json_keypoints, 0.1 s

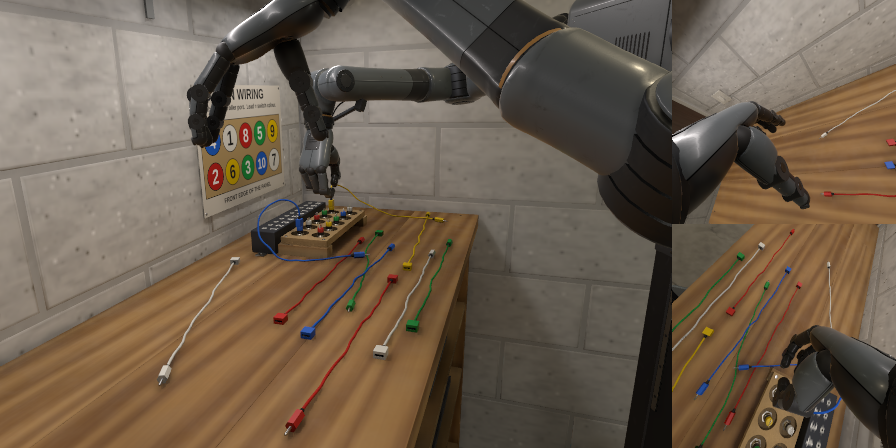R 501 -363 1017, -26 -35 -90, 43 79 -44, 6, tips 18 30 107, 25 60 108, 6 44 74, -13 40 66. L 587 152 1189, 0 0 -100, -100 0 0, 96, tips 17 13 122, 29 -106 123, 6 -107 125, -18 -107 121. Base. Camera 530 670 1226, -3 -96 -27, -100 4 -2
{"right": {"points": [532.1, -320.6, 1124.4, 495.2, -373.2, 1022.3, 506.3, -353.0, 1011.0], "thumb": [17.5, 29.8, 106.8], "index": [25.2, 60.0, 107.6], "middle": [5.6, 43.9, 73.7], "ring": [-13.1, 39.7, 65.7]}, "left": {"points": [586.7, 151.7, 1309.1, 528.7, 151.7, 1189.1, 644.7, 151.7, 1189.1], "thumb": [16.9, 12.6, 122.0], "index": [29.1, -106.0, 123.5], "middle": [5.6, -106.9, 124.6], "ring": [-18.0, -107.0, 121.0]}, "base": [0.0, 0.0, 0.000]}

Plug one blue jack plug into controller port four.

{"right": {"points": [532.9, -322.7, 1100.8, 493.5, -376.8, 1000.2, 499.1, -351.7, 988.5], "thumb": [17.1, 28.3, 107.6], "index": [25.3, 62.7, 108.9], "middle": [5.6, 44.0, 74.8], "ring": [-13.1, 39.8, 66.7]}, "left": {"points": [586.8, 151.7, 1309.1, 528.8, 151.7, 1189.1, 644.8, 151.7, 1189.1]}}
